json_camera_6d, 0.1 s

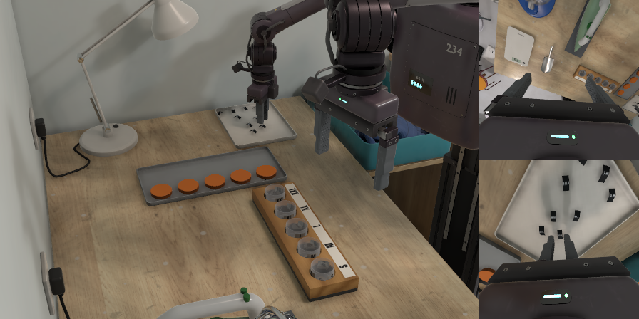R 68 -126 1948, 1 85 53, 45 -48 75, 19. L 160 3 935, 1 85 53, -59 -42 69, 110. Base. Camera 1774, -1 -84 -53
{"right": {"position": [0.068, -0.126, 1.948], "rotation": [-0.891, -0.234, 0.389, 0.453, -0.480, 0.751], "gripper": 0.019}, "left": {"position": [0.160, 0.003, 0.935], "rotation": [-0.806, 0.323, -0.496, -0.592, -0.424, 0.685], "gripper": 0.110}, "base": [0.000, 0.000, 0.000]}

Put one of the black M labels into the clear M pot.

{"right": {"position": [0.069, -0.125, 1.948], "rotation": [-0.891, -0.233, 0.390, 0.454, -0.480, 0.751], "gripper": 0.019}, "left": {"position": [0.161, 0.004, 0.935], "rotation": [-0.806, 0.324, -0.496, -0.592, -0.425, 0.685], "gripper": 0.110}, "base": [0.000, 0.000, 0.000]}
